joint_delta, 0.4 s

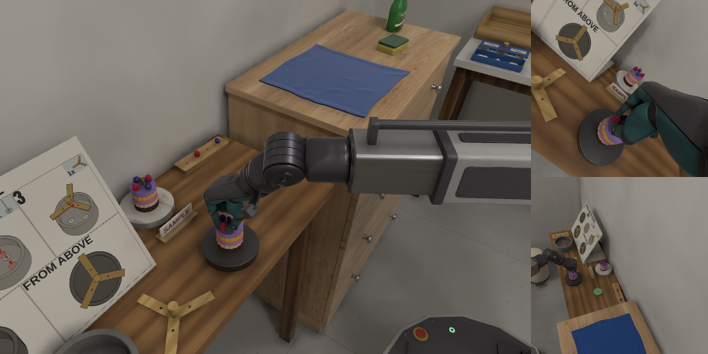R joints -15 86 107 -18 -53 31, 727 152 897, 0 0 -100, 99 -16 0, 0, tips 15 36 122, 15 66 123, 7 34 78, -9 30 72, -18 31 63. Torso joints 635. Base. Camera 486 648 1495, 23 -72 -65, -94 -33 3

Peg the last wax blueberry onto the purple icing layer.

R500502499500498499512t500490500i500506500m500501505r500501503l501500504 B500500500
